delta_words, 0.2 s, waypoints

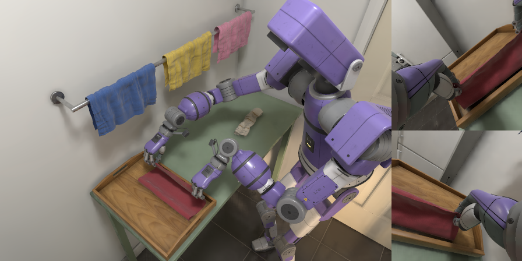R -193 881 759, -11 99 -13, -77 -17 -62, 0, tips 14 44 122, 21 54 125, 4 57 124, -12 51 120. L -9 881 606, -14 99 -9, 75 17 64, 0, tips 16 -42 123, 21 -52 126, 4 -52 124, -12 -46 121. Base. Camera 972, -1 68 74, 100 2 0

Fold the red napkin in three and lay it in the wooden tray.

R left 9 down 8 near 10 tipaway 1 ccw 1 tipright 1t502507497i499493497m500500500r500500500 L left 9 down 8 near 11 tipaway 1 tipright 1 open 1t501490496i499510497m500501500r500500500 B500500500
